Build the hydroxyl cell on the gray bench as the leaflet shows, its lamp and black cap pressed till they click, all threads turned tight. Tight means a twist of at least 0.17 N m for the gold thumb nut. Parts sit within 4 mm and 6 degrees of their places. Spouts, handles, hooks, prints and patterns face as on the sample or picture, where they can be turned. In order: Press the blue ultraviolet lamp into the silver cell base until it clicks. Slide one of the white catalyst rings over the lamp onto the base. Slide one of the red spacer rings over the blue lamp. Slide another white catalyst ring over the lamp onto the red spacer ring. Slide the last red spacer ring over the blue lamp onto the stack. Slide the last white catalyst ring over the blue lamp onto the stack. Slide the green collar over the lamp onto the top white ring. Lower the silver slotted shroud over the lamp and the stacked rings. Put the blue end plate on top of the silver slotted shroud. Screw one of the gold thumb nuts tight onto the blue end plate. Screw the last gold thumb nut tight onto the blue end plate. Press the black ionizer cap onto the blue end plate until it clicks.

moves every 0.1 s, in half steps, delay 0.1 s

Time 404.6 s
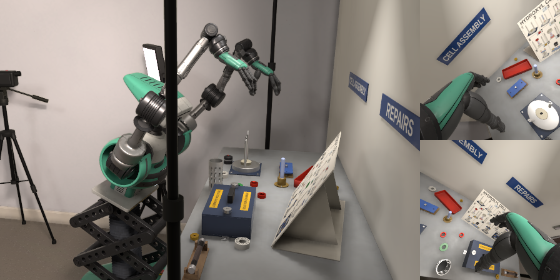C516 R522557604500600501594500466096t515488623i521606624m504606625r487607622l472604602e450569578 L557571691500600500406501534096t515512623i521394624m504394625r487393622l472396602e502586745

hold
B499496498
B498485494
L498498496 B496469489
B493456484
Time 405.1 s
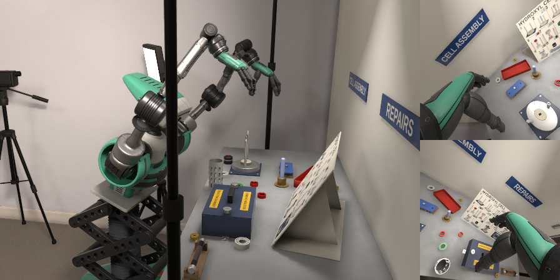C516 R520557600500600500594500465096t515488623i521606624m504606625r487607622l472604602e447569572 L555572685500600499407501536096t515512623i521394624m504394625r487393622l472396602e500586739

R492500484 L492494484 B491448481
B491446480
B492449481
B494458484
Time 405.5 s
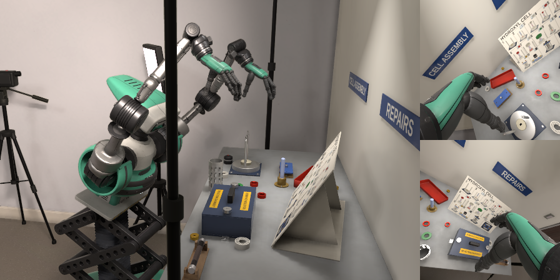C516 R506557575500600501592500460096t515488623i521606624m504606625r487607622l472604602e435569556 L545571659501600500408501540096t515512623i521394624m504394625r487393622l472396602e495586720

B496471489
B498486495
hold
hold
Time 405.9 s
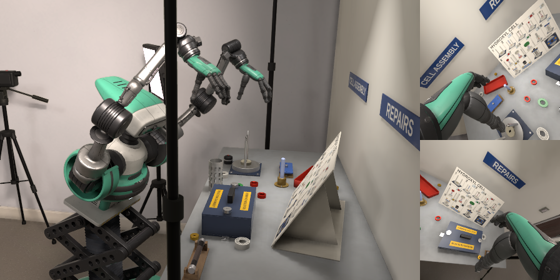C516 R498557563500600502591500458096t515488623i521606624m504606625r487607622l472604602e425569544 L540571646501600500410501543096t515512623i521394624m504394625r487393622l472396602e491586706

hold
hold
hold
hold
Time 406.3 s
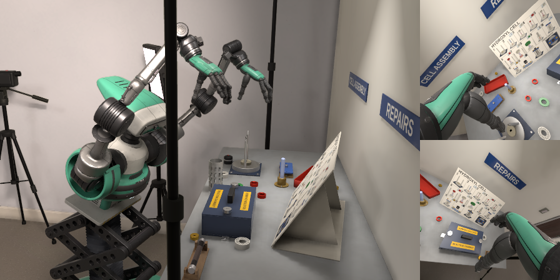C516 R499557565500600501591500458096t515488623i521606624m504606625r487607622l472604602e425569544 L541571647500600499410501543096t515512623i521394624m504394625r487393622l472396602e491586706

hold
hold
hold
hold
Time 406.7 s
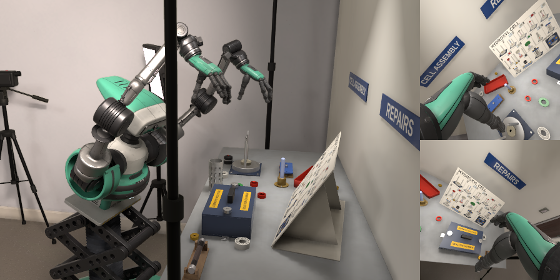C516 R499557565500600501591500458096t515488623i521606624m504606625r487607622l472604602e425569544 L541571647500600499410501543096t515512623i521394624m504394625r487393622l472396602e491586706

hold
Li498500500m500512501r500507501l500501500
Li496500500m500543488r500533498l502518507
Li495500500m501558464r502561474l505549500
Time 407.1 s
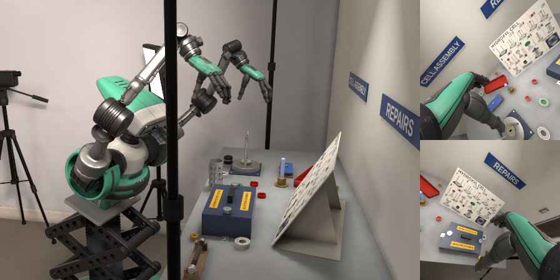C516 R499557565500600501591500458096t515488623i521606624m504606625r487607622l472604602e425569544 L541571647500600499410501543094t515512623i519394624m504412625r487405623l472401605e491586706

Lm502543455r502554453l507562474
Li498500500m502519466r504530452l505543455
Lr502507474l503514462
Lm500502493r500501492l501500480
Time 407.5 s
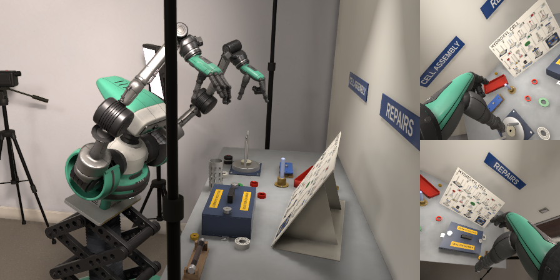C516 R499557565500600501591500458096t515488623i521606624m504606625r487607622l472604602e425569544 L541571647500600499410501543072t515512623i516395624m506456579r490460572l478462567e491586706

Lm500500495r500500495
L504506498t500495501i500505501m500500497r500499495l501500496
L513518494500504500500t500490502i500510502
L527536487500506500500t500488501i500512501
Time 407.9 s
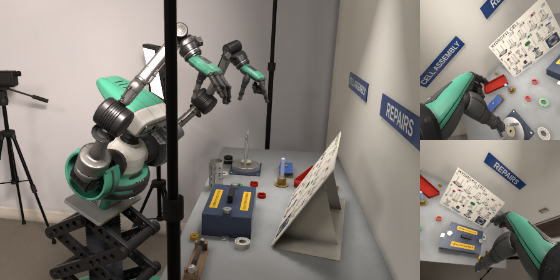C516 R499557565500600501591500458096t515488623i521606624m504606625r487607622l472604602e425569544 L542573647501600500410501543064t515507624i515400625m506456574r490460566l479461560e491587706

L542558480500510500500t500487500i500513500
L552574474500512500500t500490500i500511500
L557584471500514500500t500489500i500512500
L559584470500514500500t500488500i500512500e519532502
